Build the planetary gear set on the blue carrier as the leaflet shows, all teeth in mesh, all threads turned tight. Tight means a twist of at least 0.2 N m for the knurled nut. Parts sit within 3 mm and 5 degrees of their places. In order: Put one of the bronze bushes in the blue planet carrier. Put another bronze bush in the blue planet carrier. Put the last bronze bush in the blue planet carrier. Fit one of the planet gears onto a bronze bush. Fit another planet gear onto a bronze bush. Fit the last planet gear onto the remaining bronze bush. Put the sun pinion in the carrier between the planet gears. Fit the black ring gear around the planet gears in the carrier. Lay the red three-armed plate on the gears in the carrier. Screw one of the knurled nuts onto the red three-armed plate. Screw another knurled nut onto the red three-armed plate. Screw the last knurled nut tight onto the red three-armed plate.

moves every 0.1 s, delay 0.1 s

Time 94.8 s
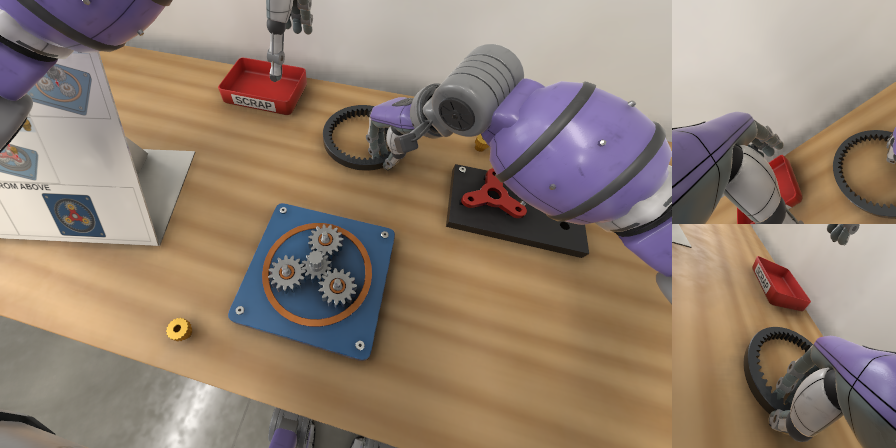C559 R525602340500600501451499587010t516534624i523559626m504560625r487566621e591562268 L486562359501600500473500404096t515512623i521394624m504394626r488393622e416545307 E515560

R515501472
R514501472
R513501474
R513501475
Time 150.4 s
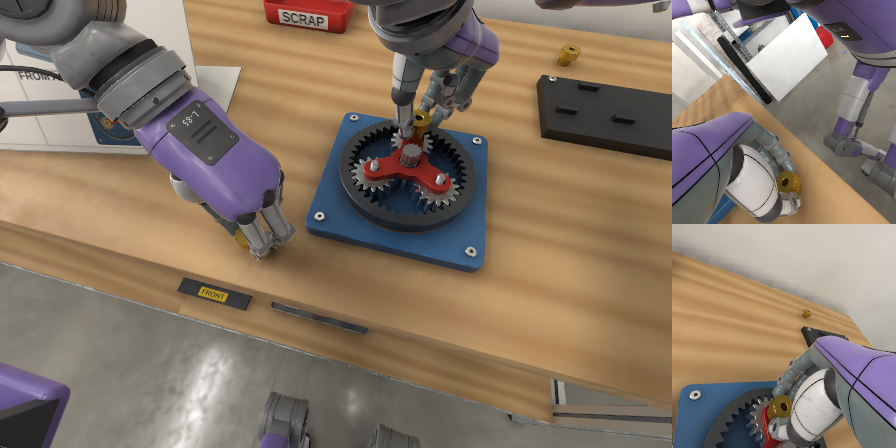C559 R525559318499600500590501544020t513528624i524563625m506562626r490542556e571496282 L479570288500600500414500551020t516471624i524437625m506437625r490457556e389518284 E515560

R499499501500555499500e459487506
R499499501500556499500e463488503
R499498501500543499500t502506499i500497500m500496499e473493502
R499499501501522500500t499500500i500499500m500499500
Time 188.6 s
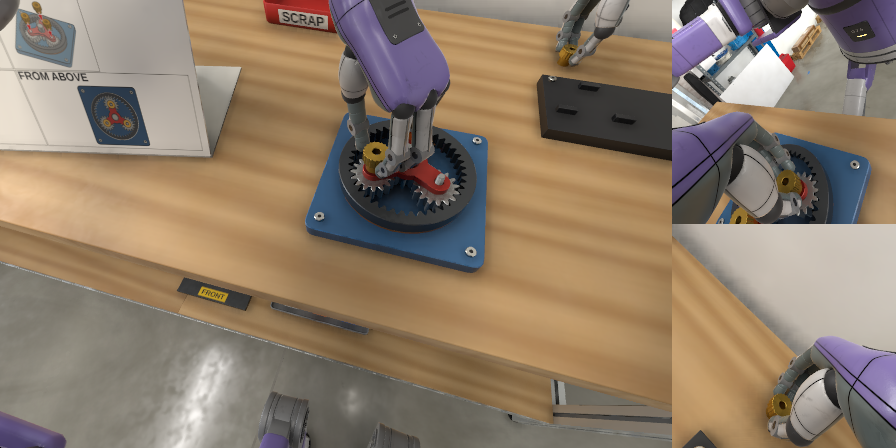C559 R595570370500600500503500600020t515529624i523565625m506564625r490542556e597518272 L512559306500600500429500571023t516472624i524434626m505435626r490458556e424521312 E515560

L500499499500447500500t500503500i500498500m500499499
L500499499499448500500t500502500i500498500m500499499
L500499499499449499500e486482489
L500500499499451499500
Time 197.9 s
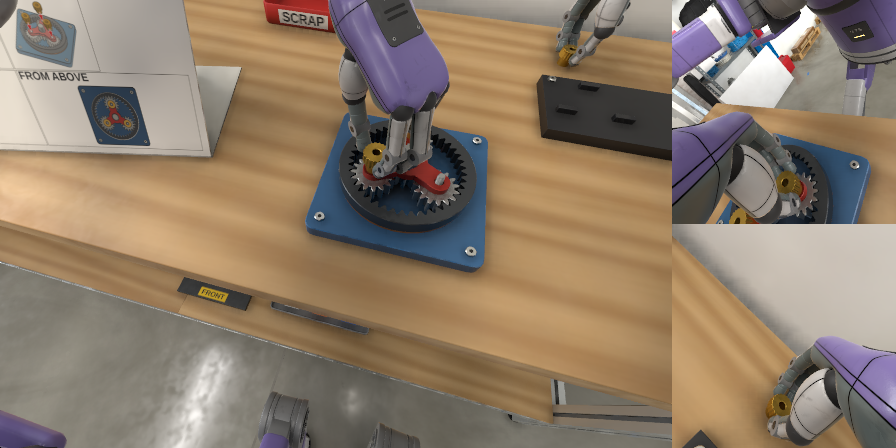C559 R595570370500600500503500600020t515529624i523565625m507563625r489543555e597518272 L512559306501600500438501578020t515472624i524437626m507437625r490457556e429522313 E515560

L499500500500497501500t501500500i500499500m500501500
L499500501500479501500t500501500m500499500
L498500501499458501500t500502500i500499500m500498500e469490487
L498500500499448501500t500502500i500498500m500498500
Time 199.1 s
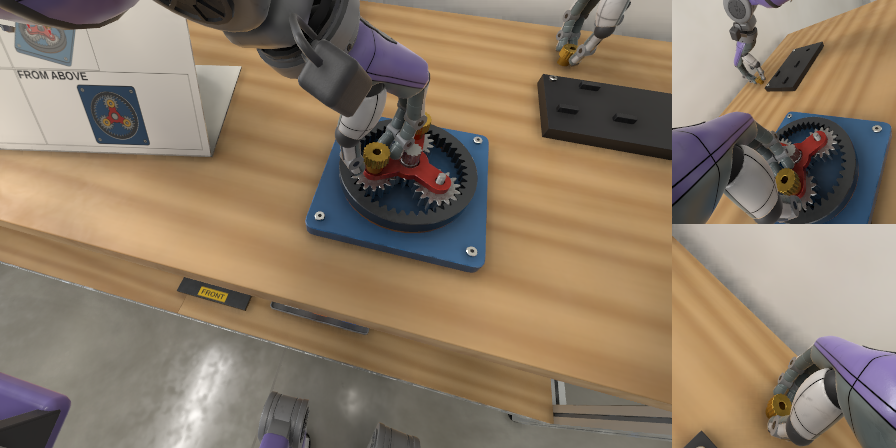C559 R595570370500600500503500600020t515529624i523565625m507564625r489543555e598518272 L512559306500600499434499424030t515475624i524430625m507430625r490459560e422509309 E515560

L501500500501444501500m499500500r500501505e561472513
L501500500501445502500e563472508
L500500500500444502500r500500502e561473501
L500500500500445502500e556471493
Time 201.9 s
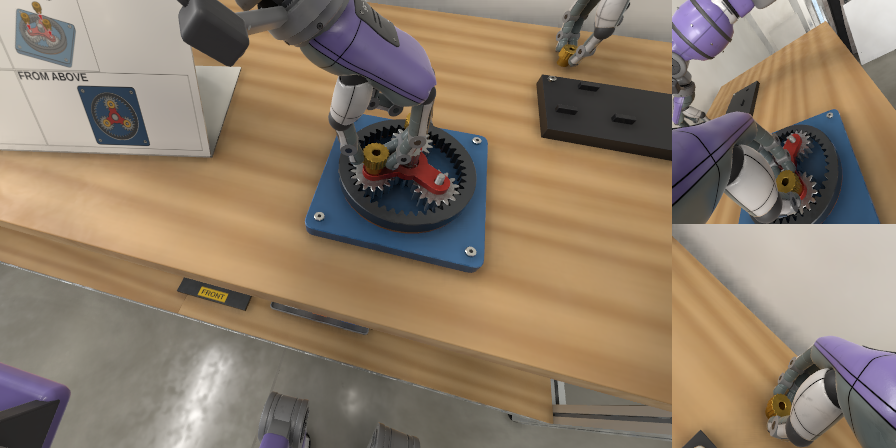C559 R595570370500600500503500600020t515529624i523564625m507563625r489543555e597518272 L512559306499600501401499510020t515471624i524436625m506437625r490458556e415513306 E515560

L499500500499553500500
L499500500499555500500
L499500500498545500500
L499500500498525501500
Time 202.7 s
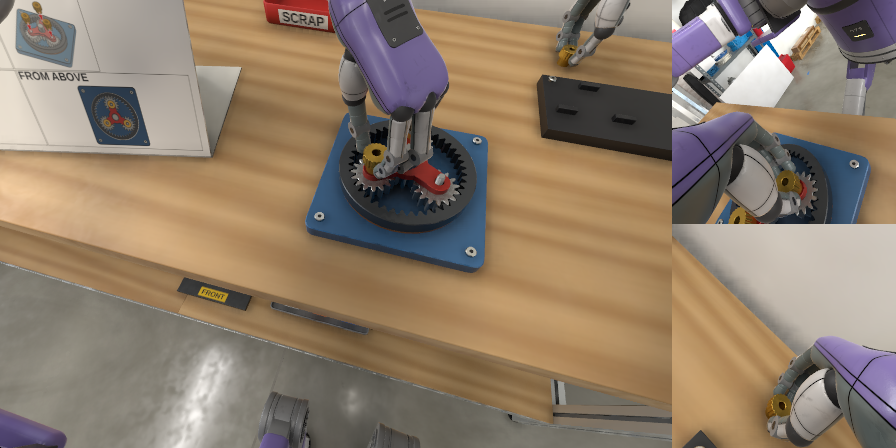C559 R595570370500600500503500600020t515529624i523564625m507563625r489543555e597518272 L512559306501600500438500578020t515471624i524436625m506437625r490457556e428521313 E515560

L499500500499496501500t500499500i500501500m500501500
L499500500499483501500t500501500i500499500m500499500
L499500500500468501500t500501500i500498500m500498500
L499500500499461501500t500502500i500498500m500498500e471488487
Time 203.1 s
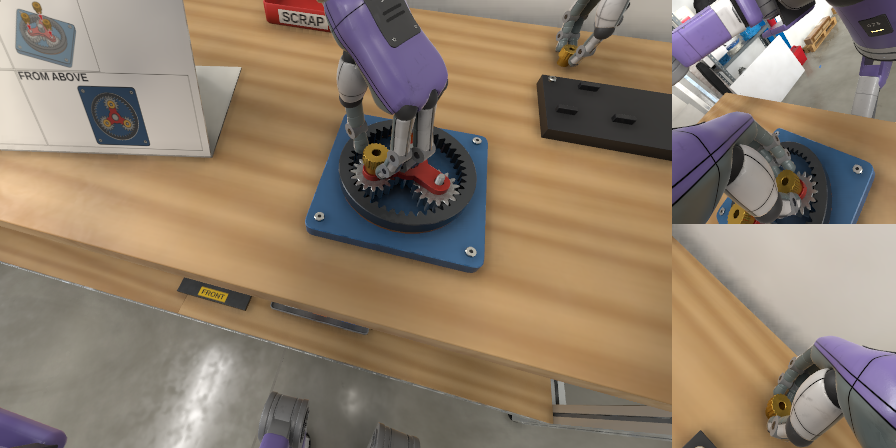C559 R595570370500600500503500600020t515529624i523564625m507563625r489543555e597518272 L512559306500600501421500562023t515472624i524434626m506435626r490457556e423521311 E515560

L500499500499460500500t500503500i500498500m500498500
L500499500499460500500t500504500i500495499m500495499r500501503
L500500499499461500500t500497500i500504499m500504499r500502510
L500500499499475499500t500495500
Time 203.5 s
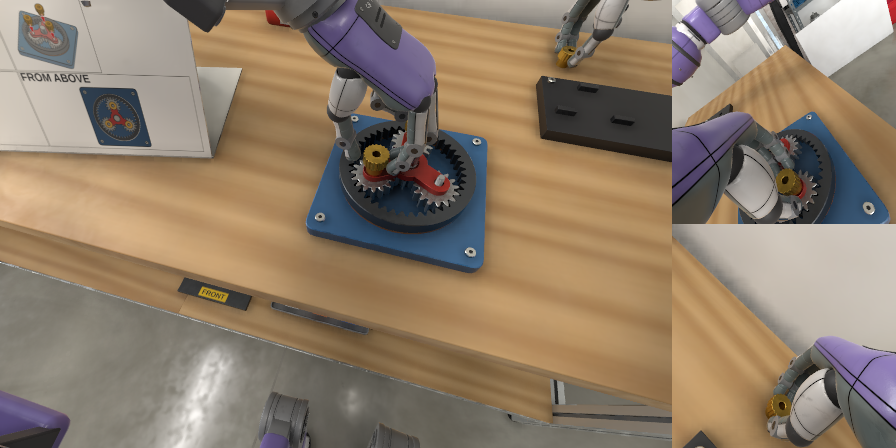C559 R595571370500600500503500600020t515529624i523564625m507563625r489543555e597519272 L512560306499600500400499509028t515475624i524431625m506432625r490459560e415516307 E515560

L500502500500490499500i500504500m500504500
Lt500499500i499498500m500499500
L500502500500501500500t501489497i499504499m500505498r500500499
L500501500500502500500t502478493i498511497m500511496r500500497
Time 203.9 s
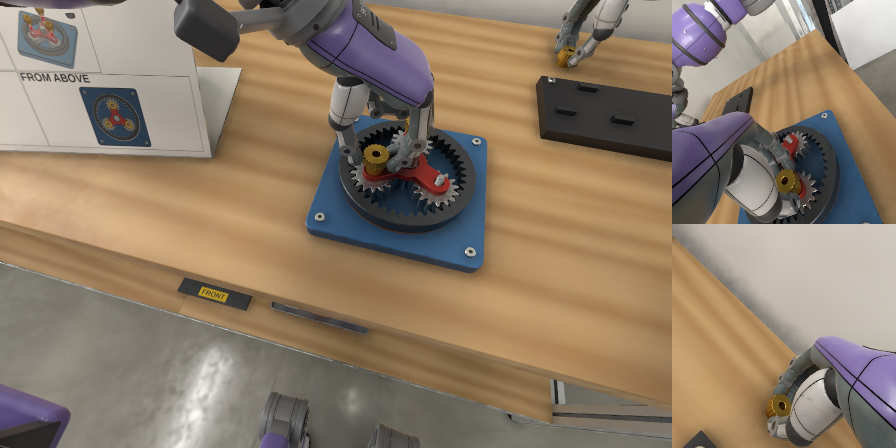C559 R595571370500600500503500600020t515529624i523564625m507563625r489543555e597518272 L512560306500600500400500500023t515472624i524433625m506434625r490460566e414515306 E515560

L500500500500503501500t503475491i498514496m500513495
L500500499500509501500t502481493i498510497m500510496r500500497
L500500499500516500500r500500497
L500500499500520500500r500500497
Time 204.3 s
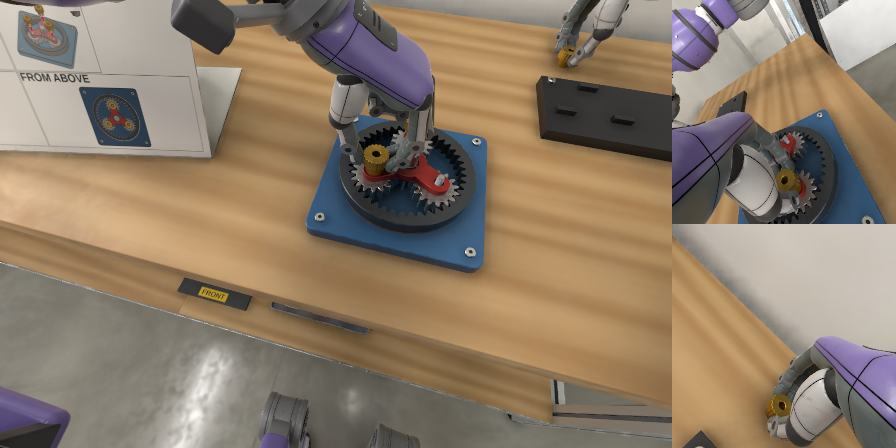C559 R595571370500600500503500600020t515529624i523564625m507563625r489543555e597518272 L512560306500600500401500513019t516470624i523435625m506436625r490459562e415517307 E515560

L500500499500520500500t501478493i499512497m499510496r500500497e508504505
L500500499499520500500t500477492i499513496m499511496r500500497
L500500499499520500500t500474490i499514495m500511495
L500500499500520500500t500473489i498514495m500512495r500499498
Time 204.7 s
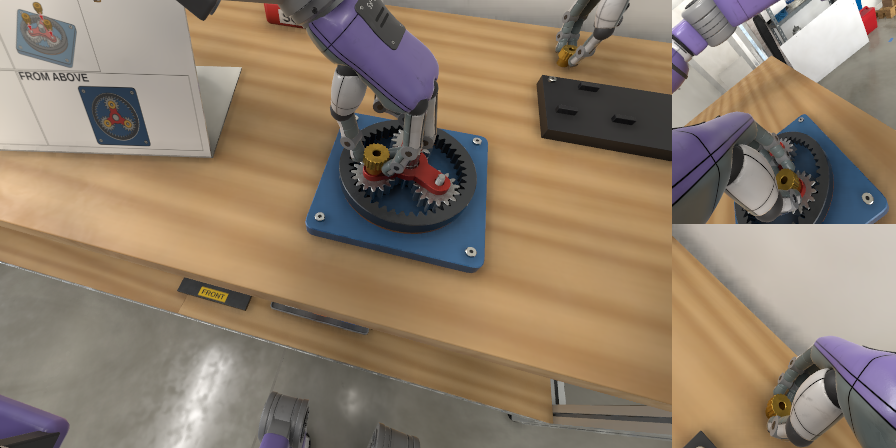C559 R595570370500600500503500600020t515529624i523564625m507563625r489543555e597518272 L512560306500600499409500541018t517469624i524436625m505437624r490459558e419519309 E515560

L500500499500520500500
L500500499500520500500t499473489r500499499e513501506
L500500499500520501500
L500500499500521501500m501511495r499499499
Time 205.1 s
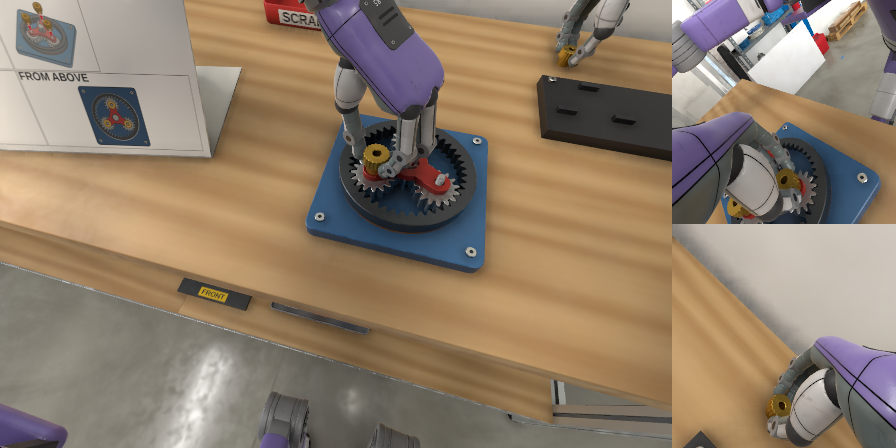C559 R595570370500600500503500600020t515529624i523564625m507563625r489543555e598518272 L512560306500600500424500565017t518469624i524435625m504438624r490458557e424520312 E515560

L499500499500519500500
L499500498500512500500t496473489r500499499
hold
Rt499511497i499494498 Lt494474489m501510496
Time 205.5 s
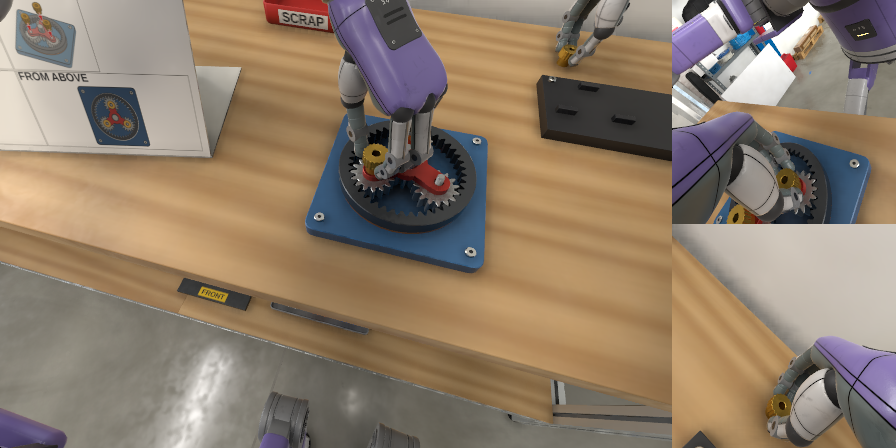C560 R595570370500600500503500600020t515529624i523564625m507563625r489543555e597518272 L512560306500600500437501578017t519469624i524435625m505438624r490457556e428521313 E515560

hold
Lt496480493i499511497m501508497
Lt498493498i500504499m500503499
L499500499500497501500t500501500i500499500m499500500
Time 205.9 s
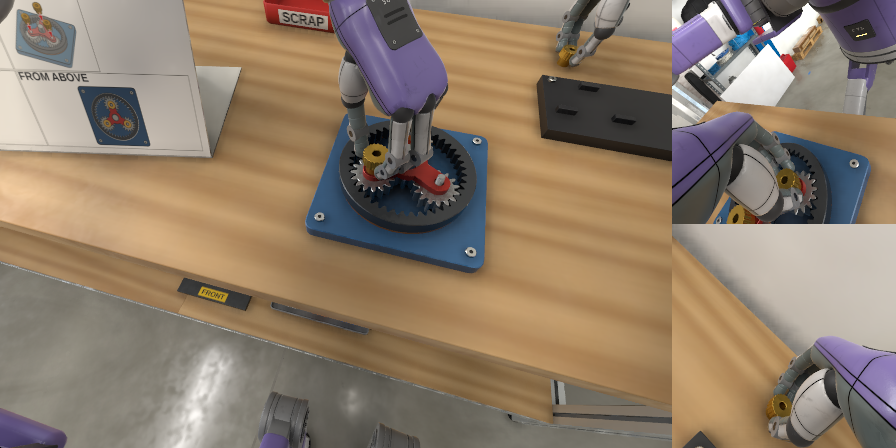C560 R595570370500600500503500600020t514529624i523564625m507563625r489543555e597518272 L512560306500600500437501578018t520469624i524435625m505438625r490457556e428521313 E515560

L499500499500484501500t500501500i500499500m500499500
L499500499500469500500t500501500i500498500m500498500
Rt502511498i499495499 L499500499500462500500t500501500i500497500m500498500e470491487
L499500500500460500500t500504500i500495500m500495500r500501502
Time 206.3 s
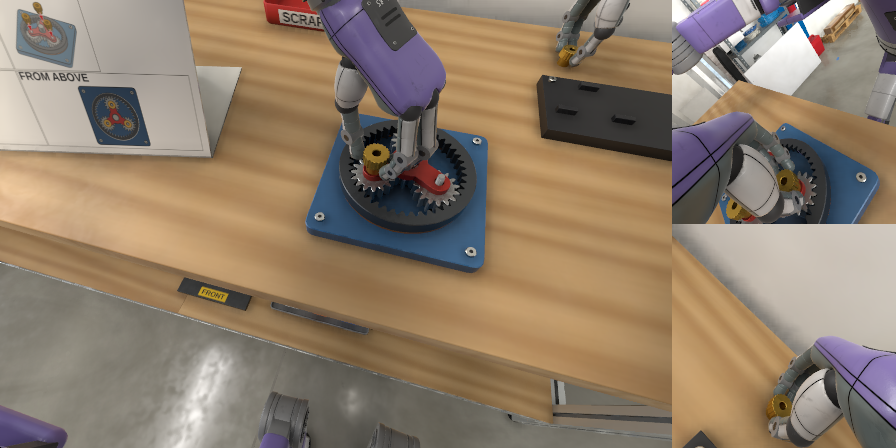C559 R595570370500600500503500600020t514529624i523564625m507563625r489543555e598518272 L512560306500600500413500550023t519472624i524433625m505435625r490457556e421519310 E515560

L500500500500459500500t498505500i500497500m501494500r500501505
L500500500500462499500t496498500i500502500m502498500r500503510e483485489
L500499501501476499500m501498501r500502508
L500500501500490500500i500504500
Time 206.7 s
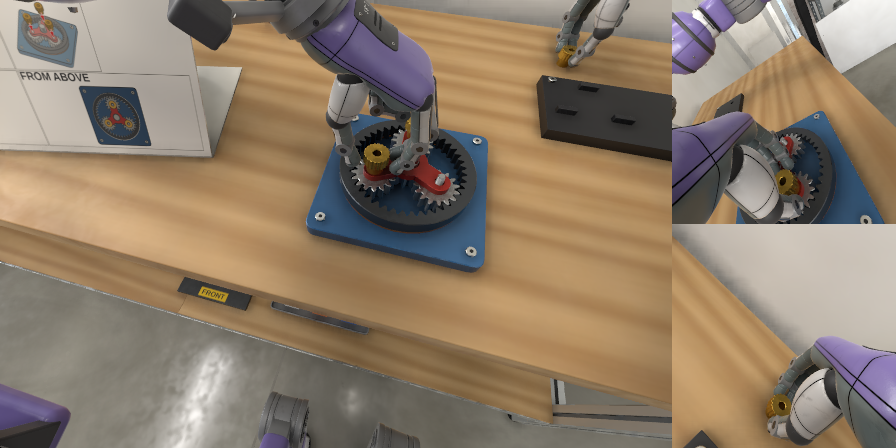C559 R595570370500600500503500600020t515529625i523565625m507563625r489543555e598518272 L512560306500600500400500503026t516473624i524432625m506432625r490460565e414514306 E515560

Lt499496500i500504500
L500501500500501500500t499501500i500504500
Lt500497499i499501500m500501500
L500501501500503500500t501485496i499506498m500507498r500500498
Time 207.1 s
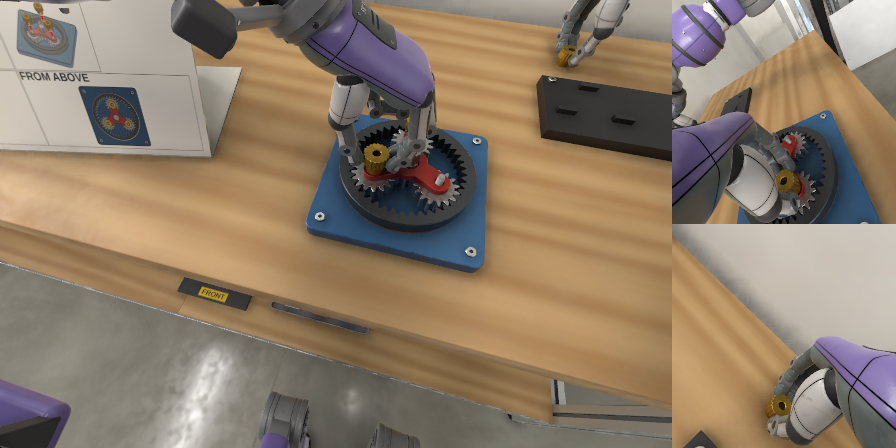C559 R595570370500600500503500600020t515529625i523565625m507563625r489543555e598518272 L512560306500600500400500501023t515472624i524435625m506433625r490460566e414514306 E515560

L500501501500509500500t503474491i498512496m499512496r500500497
L501500501500516500500t503472489i498514495m499512495r500500497
L501500500500519500500t503472489i498515495m500512495r500500497
L501500500500520500500t501472489r500500497
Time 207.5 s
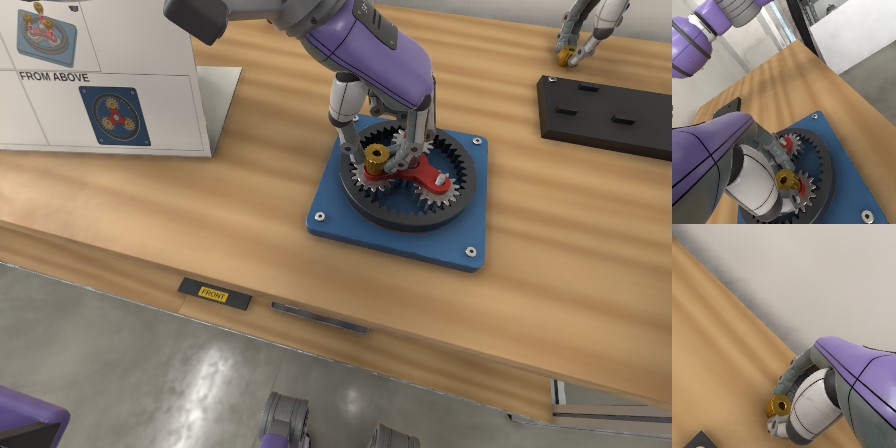C559 R595570370500600500503500600020t515529625i523565625m507563625r489543555e598518272 L512560306500600500402500520018t517469624i524435625m506436624r490460562e415516307 E515560

L500500500500520500500i498515495r500500497
L500500499500520500500r500499497
L500500499500521500500e514504507
L500500498500521501500t495473488m500510496r500499498
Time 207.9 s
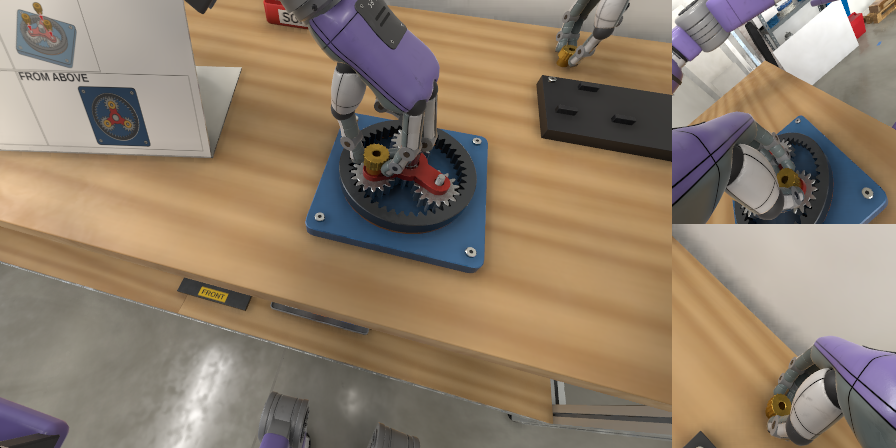C559 R595570370500600500503500600020t515529625i523565625m507563625r489543555e597518272 L512560306500600500412501547017t521468624i524435625m506437624r490459559e420519309 E515560

L500500498500521501500
L499500498500521500500t492473489i498516495m500509497r500499498
L499500498500521500500
L499500498500519500500e514500505
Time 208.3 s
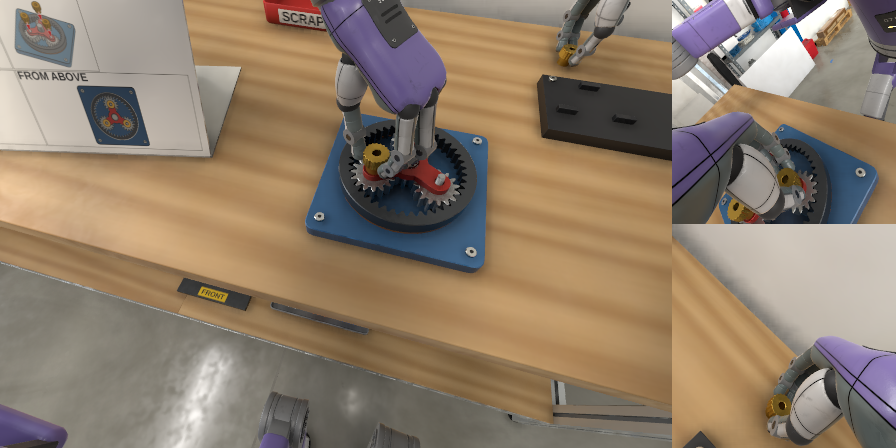C560 R595570370500600500503500600020t515529625i523565625m507563625r489543555e597518272 L512559306500600500429500571016t522467624i525435625m505437624r490458556e426521312 E515560

L500500498500513500500t490474489m501509496r500499499
Li497513496m500511495
hold
Lt489474489
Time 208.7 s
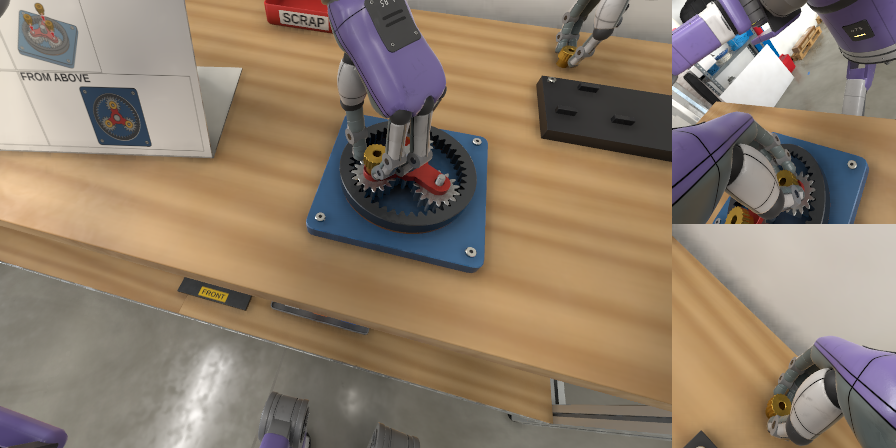C559 R595571370500600500503500600020t515529625i523565625m507563625r489543555e598518272 L512560306500600500437500578016t521467624i523437625m505436625r490457555e428521313 E515560

Lt496481493i499510497m501509497
Lt497493498i500503499m501503499
L501500500500497500500t500501500i500499500m500499500
L500500500500483501500t499501500i500499500
L500501501500469501500t499501500i500498500m500498500
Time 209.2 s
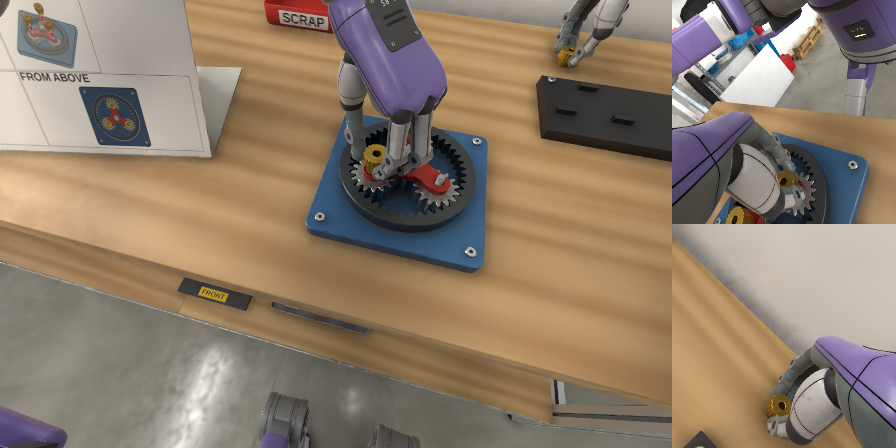C559 R595571370500600500503500600020t515529625i523565625m507563625r489543555e597518272 L512560306500600500434500575019t523469624i524436625m505435625r490457555e426520312 E515560

L500500501500461500500t499501500i500498500m500498500e471489487
L500500500500460499500t498506500i500495500m500494500r500501502
L500500499500460499500t496507500i499494500r500501505
L500500499500463500500t493498500i500503500m501502500r500503510
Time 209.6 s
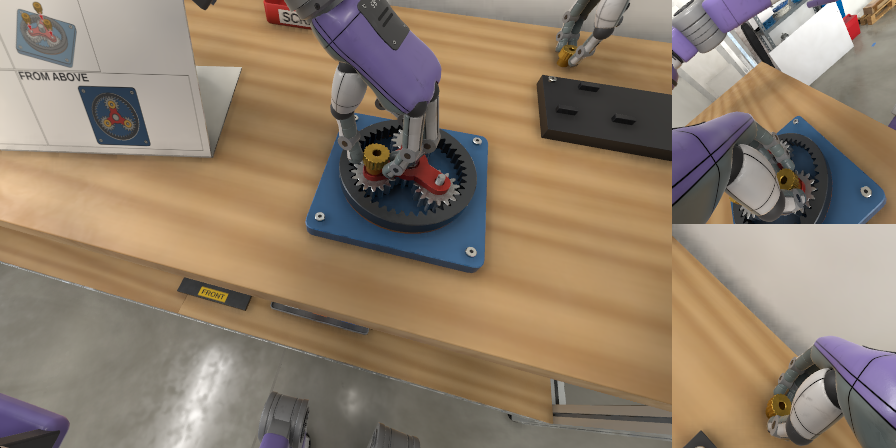C559 R595570370500600500503500600020t515529625i523565625m507563625r489543555e598518272 L512560306500600500404500529027t521474624i524431625m505431625r490458557e416516307 E515560

L500500501500475500500t495496500i500505500m501503501
Lt497495500r500501505
Lt500496500i500505500m500499500
L500501501500501500500t500499500i500501500m499500500
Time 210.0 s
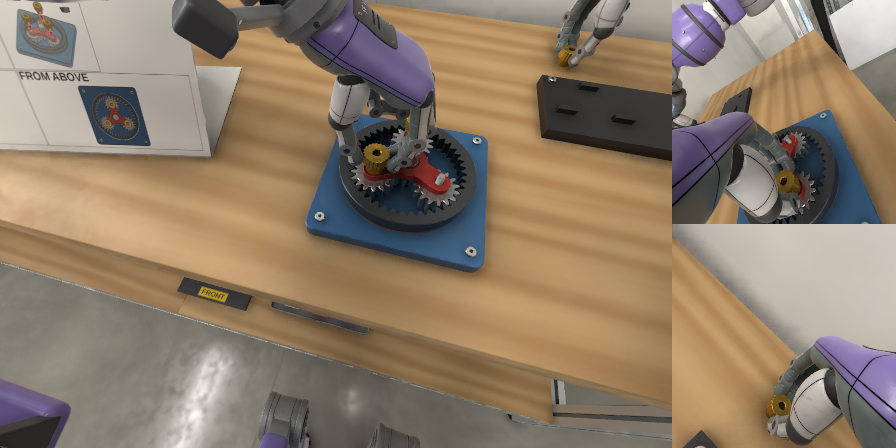C559 R595570370500600500503500600020t515529625i523565625m507563625r489543555e597518272 L512559306500600500400500501023t515472624i524434625m507434625r490460566e414514306 E515560

Lt501489497i499506498m499506498r500500499
L500501500500503500500t502477492i498511496m500511496r500500497
L500500500500509500500t503470488i498515495m500513495
L500500500500516500500t501476491i498513496m500510496r500500497
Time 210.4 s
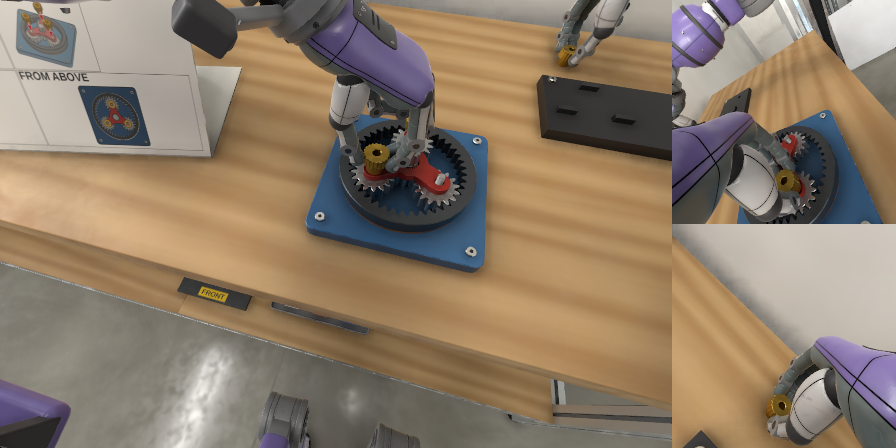C559 R595570370500600500503500600020t515529625i523565625m507563625r489543555e598518272 L512560306500600500400500504019t516470624i524436625m506436624r490460564e414514306 E515560

L500500500500519500500t501474489i498514495m500511495r500500497
L500500500500520500500t499472489i497515495e508503505
L500500500500520500500t498473489m500512495r500500497
L500500499500521500500
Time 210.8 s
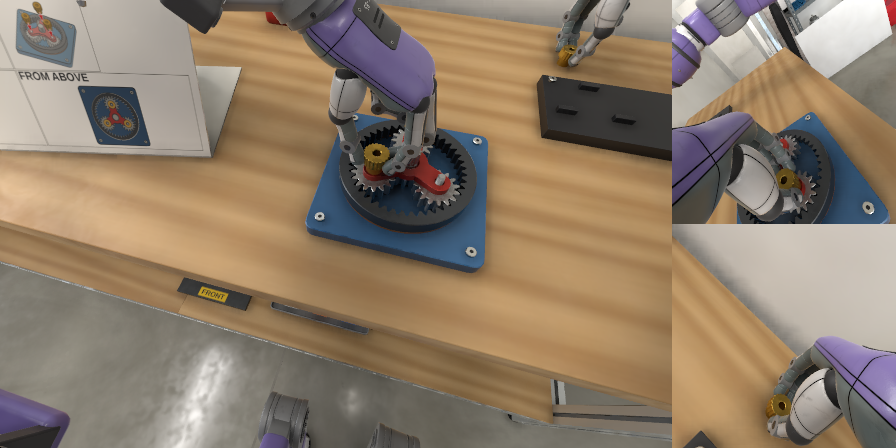C559 R595570370500600500503500600020t515529625i523565625m507563625r489543555e598518272 L512560306500600500405500531018t519469624i524435625m506436624r490460561e417517308 E515560

L500500499500520501500t497473489m500511496r500499497
L500500499500520501500
L500500499500520500500
L499500498500521500500t494473488m500509496r500499499
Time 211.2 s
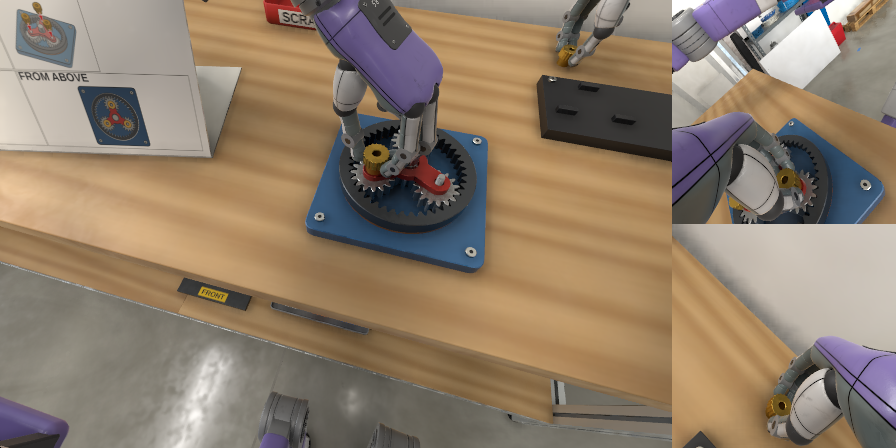C559 R595570370500600500503500600020t515529625i523565625m507563625r489543555e597518272 L512560306500600500418500557017t521469624i523435625m506438624r490459557e423519311 E515560

L499500498500520501500e515500506
L499500498500520501500t491474489i498516494r500499499
L499500498500513501500
Lt488474489i499517494r500499499
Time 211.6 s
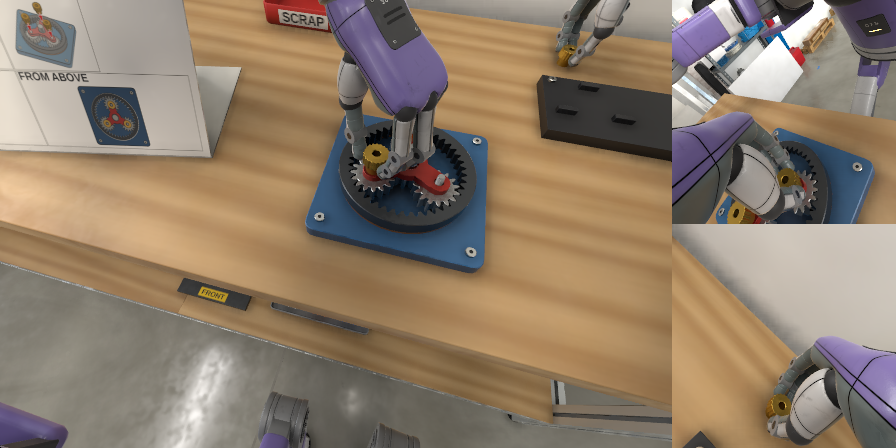C560 R595570370500600500503500600020t515529625i523565625m507563625r489543555e597518272 L512560306500600500436500577016t523468623i523435625m505439624r490458556e428520313 E515560

hold
hold
R500492500 Lt494487496i498508498m501504499
R499483499500499500500 L498500498500500500500t501500500i499499500m500501500
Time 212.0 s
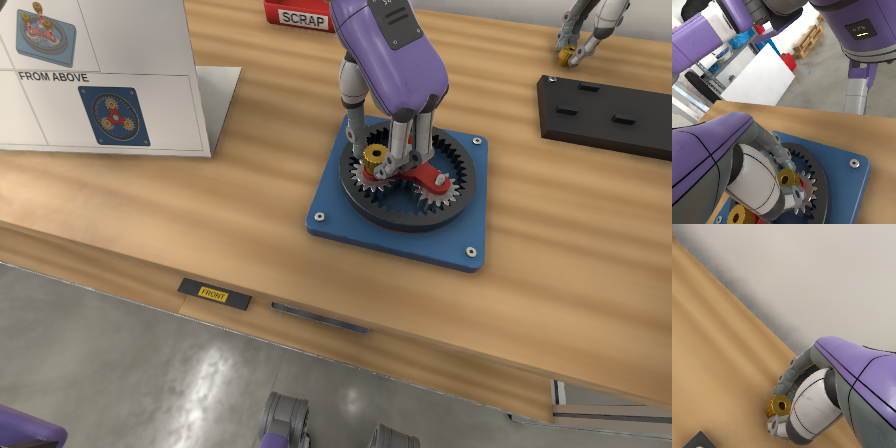C559 R595570370500600500503500600020t515529625i523565625m507563625r489543555e597518272 L512560306500600500437500577016t523468624i525436625m505439624r490457556e428520313 E515560

R496470497501493500500 Lt500501500i499498500m500499500
R493463492500487500500 L499499500t500501500i499497500
R484464483500480500500 L500492500t500502500i499497500m500499499
R474471473500475501500e515488482 L497485500500499500500t500502500i500497500m500499499e501498500
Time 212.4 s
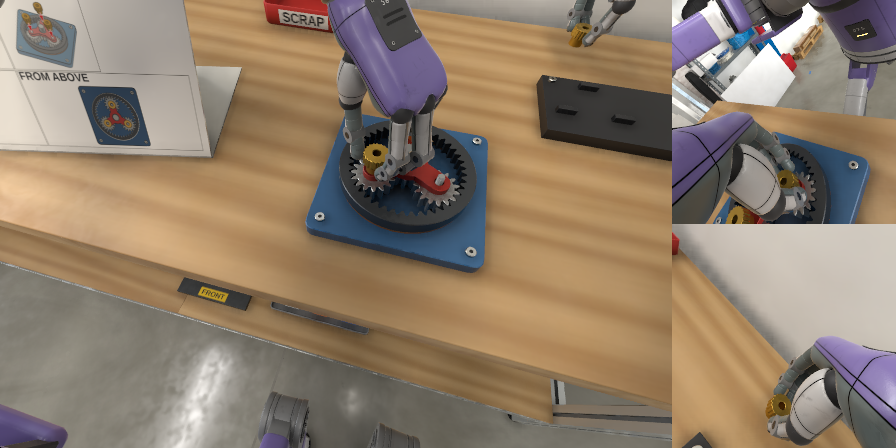C559 R593558368501600500490500599020t515529625i523565625m507563625r489543555e600513269 L512559306500600500437500577021t523470624i523433625m505436624r490457556e428520313 E515560

R468483466499473501500e518493480 L484484500500491500500t496508500i500494500m501493500r500502504e480493492
R465492463499472500500e517500481 L468487501500482501500t494507500i501496500m501493501r500503506e459491482
R464498463500470500500e515504484 L457491502500475500500t494505500r500502508e446493472
R465500464499470501500 L454495501500472500500t496502500m501498501
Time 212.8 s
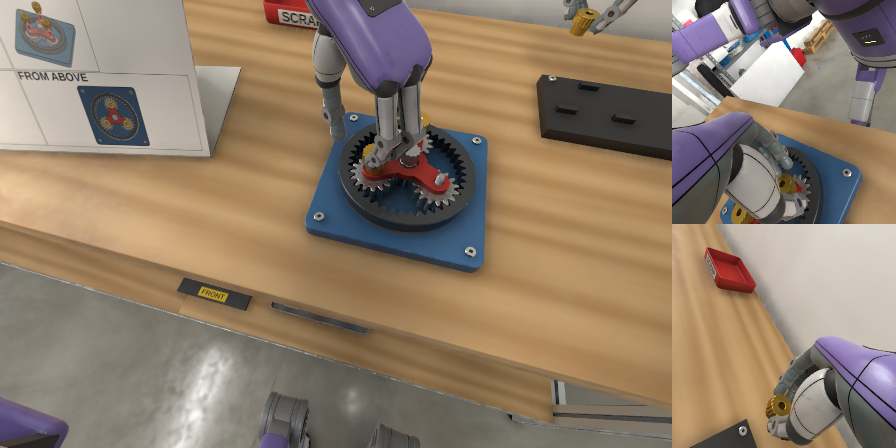C559 R579551354501600501452500588020t515529625i523565625m507563625r489543555e607512261 L503553306500600500424500565034t519477624i524428625m506429624r490460560e414517306 E515560

R467501464499471501500 L455498501500470500500r500500504
R467501465499470501500 L457498501500470500500t498501500
R467500466499470501500 L459498501499471500500
R467501466499470500500e501504499 L460498502499471500500
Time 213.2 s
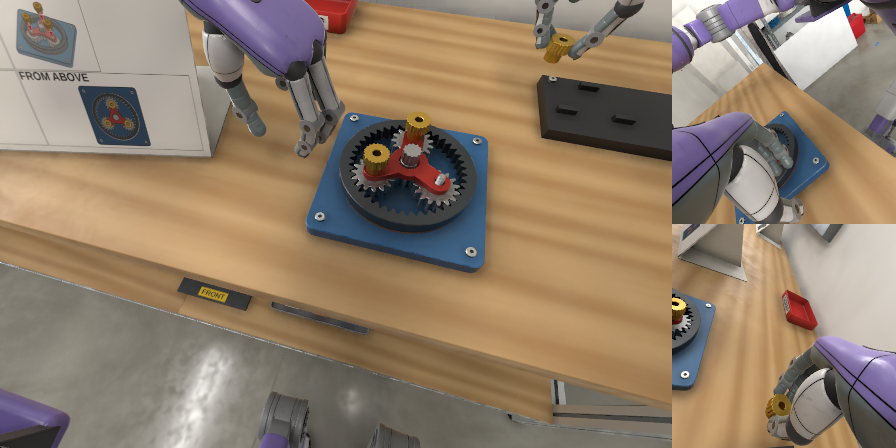C559 R565551339500600501420500560020t515529625i523565625m507563625r489543555e609515258 L485552307500600500404500527036t516479624i524428625m506428625r490460566e393519288 E515560

R467501465499471500500e500501500 L461499502500471501500
R467500465499471500500e498502503 L462499501500471501500
R465500463499470501500t500511497i500495499m499495498e496502506 L463498501500471500500
R464501463499471501500 L463498501500471500500
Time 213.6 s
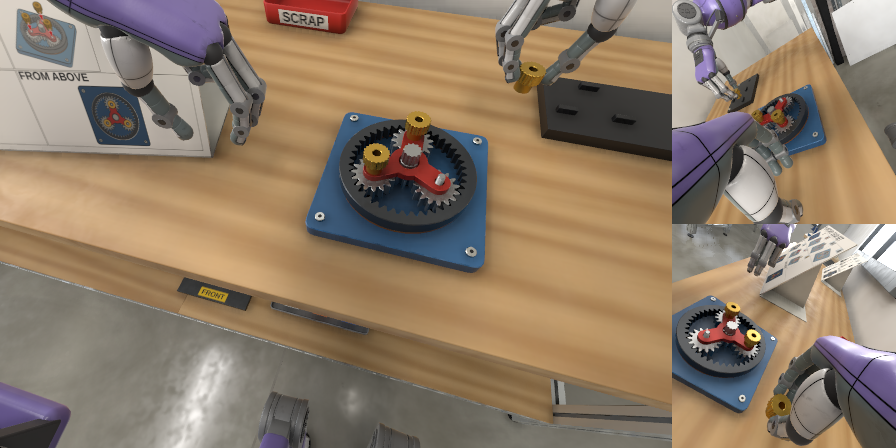C559 R552551325501600501402500521020t515529625i523565625m507563625r489543555e609516259 L468551307500600500401500484036t515479624i524428625m506428625r490460566e380522268 E515560

R463501462499472500500 L464499501500471501500
R463502462498473500500 L465499501500471501500e489511462
R465502464499476500500e491500512 L465498501500471500500e492511464
R470504469499480500500e491501511 L465498501500471500500e495511467
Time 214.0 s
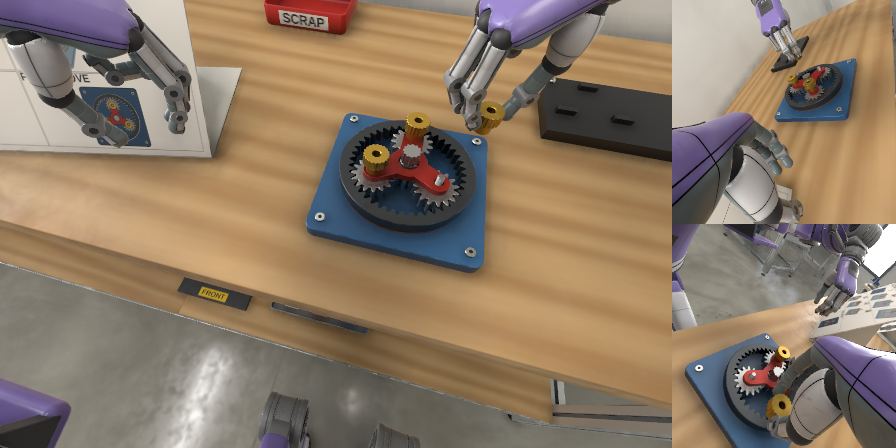C559 R536551309500600500402500481020t515529624i524565625m506563625r489543555e606517263 L453551308500600500417500444036t515479624i524428625m506428625r490460566e376526251 E515560

R480508479499487500500e494502507 L464499501500471501500
R491512490499494501500 L464499501500472501500
R497509497 L465499501500471501500e500506474
L464499501500470500500e501507478
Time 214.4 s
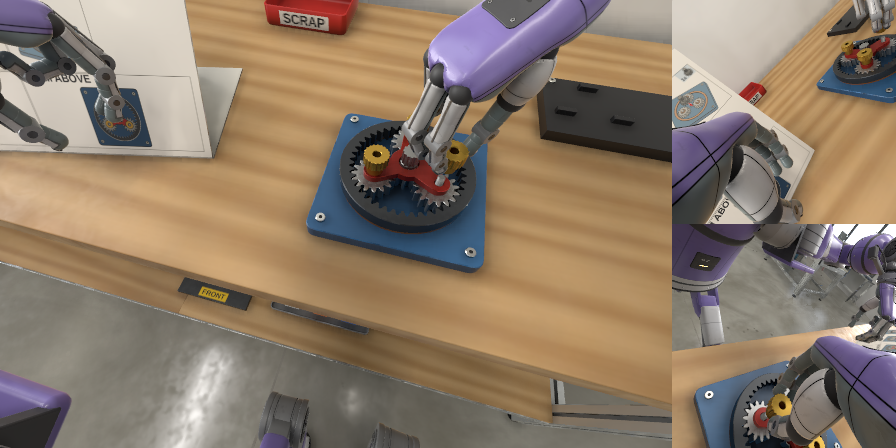C559 R529556301500600500406500465020t515529624i524565625m506563625r489543555e604519265 L438551308500600500447500415036t515479624i524428625m506428625r490460566e375529238 E515560

R500500500 L463498501500470500500e501505480
L462498501500471501500e501502481
L463499501500471501500e501501485
L462498502500471501500
